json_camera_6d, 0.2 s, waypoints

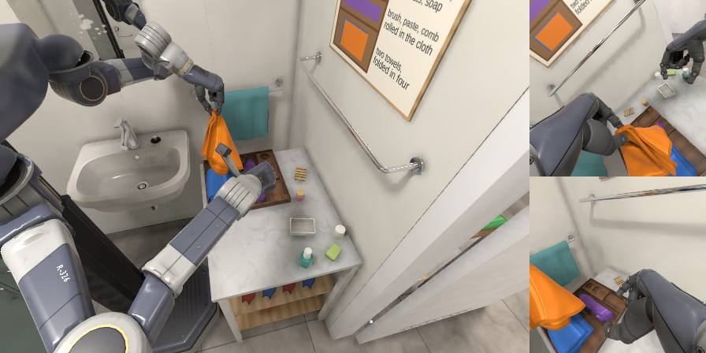R -41 -6 731, -35 5 93, 84 -41 34, 32, tips 15 14 125, 15 79 125, 7 43 75, -10 40 66, -21 39 59. L -152 -202 770, 7 67 74, -100 8 3, 0, tips 15 -35 125, 18 -53 126, 7 -45 63, -10 -43 56, -22 -42 51. Base. Camera 850, -1 -67 -74
{"right": {"position": [-0.041, -0.006, 0.731], "rotation": [-0.404, -0.909, -0.106, 0.844, -0.415, 0.340], "gripper": 0.032, "thumb": [0.015, 0.014, 0.125], "index": [0.015, 0.079, 0.125], "middle": [0.007, 0.043, 0.075], "ring": [-0.010, 0.040, 0.066], "little": [-0.021, 0.039, 0.059]}, "left": {"position": [-0.152, -0.202, 0.770], "rotation": [0.041, 0.736, -0.676, -0.996, 0.080, 0.026], "gripper": 0.000, "thumb": [0.015, -0.035, 0.125], "index": [0.018, -0.053, 0.126], "middle": [0.007, -0.045, 0.063], "ring": [-0.010, -0.043, 0.056], "little": [-0.022, -0.042, 0.051]}, "base": [0.000, 0.000, 0.000]}

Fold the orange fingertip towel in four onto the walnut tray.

{"right": {"position": [-0.048, -0.018, 0.739], "rotation": [-0.339, -0.934, -0.111, 0.888, -0.357, 0.291], "gripper": 0.032, "thumb": [0.015, 0.013, 0.125], "index": [0.015, 0.079, 0.125], "middle": [0.007, 0.043, 0.075], "ring": [-0.010, 0.040, 0.066], "little": [-0.021, 0.039, 0.059]}, "left": {"position": [-0.149, -0.212, 0.777], "rotation": [0.171, 0.728, -0.664, -0.982, 0.176, -0.060], "gripper": 0.000, "thumb": [0.016, -0.048, 0.120], "index": [0.019, -0.041, 0.121], "middle": [0.007, -0.045, 0.063], "ring": [-0.010, -0.043, 0.056], "little": [-0.021, -0.041, 0.052]}, "base": [0.000, 0.000, 0.000]}
